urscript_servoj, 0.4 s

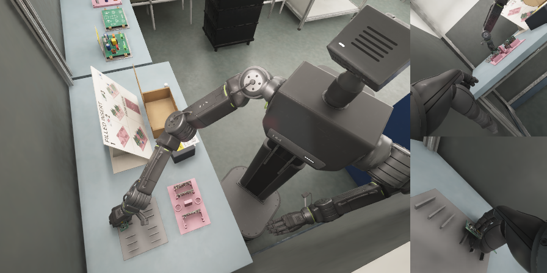R joints 42 34 -53 57 23 -49 58, 630 -349 883, 0 0 -100, 89 -46 0, 24, tips 13 24 104, 17 60 105, 3 60 105, -11 62 102, -23 56 92. L joints -50 33 -16 125 30 -3 -20, 241 130 904, 37 -28 -88, -75 47 -47, 81, tips 13 10 103, 18 -89 104, 3 -90 105, -11 -90 102, -24 -88 86. Torso joints 881. Base. Camera 577 -49 1839, -43 -28 -86, -63 77 7
servoj([0.7397, 0.5933, -0.9259, 0.9874, 0.3936, -0.8614, 1.0170]) # right
rq_move(180) # right
set_thumb([0.013, 0.024, 0.104]) # right
set_index([0.017, 0.060, 0.105]) # right
set_middle([0.003, 0.060, 0.105]) # right
set_ring([-0.011, 0.062, 0.102]) # right
set_little([-0.023, 0.056, 0.092]) # right
servoj([-0.8677, 0.5825, -0.2805, 2.1736, 0.5179, -0.0533, -0.3501]) # left
rq_move(0) # left
set_thumb([0.013, 0.010, 0.103]) # left
set_index([0.018, -0.089, 0.104]) # left
set_middle([0.003, -0.090, 0.105]) # left
set_ring([-0.011, -0.090, 0.102]) # left
set_little([-0.024, -0.088, 0.086]) # left
set_torso([0.881])
set_base([0.000, 0.000, 0.0000])

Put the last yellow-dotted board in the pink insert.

servoj([0.7637, 0.5875, -0.9215, 0.9622, 0.4125, -0.8613, 0.9869]) # right
rq_move(194) # right
set_thumb([0.013, 0.027, 0.104]) # right
set_index([0.017, 0.054, 0.105]) # right
set_middle([0.003, 0.061, 0.105]) # right
set_ring([-0.011, 0.054, 0.102]) # right
set_little([-0.023, 0.053, 0.092]) # right
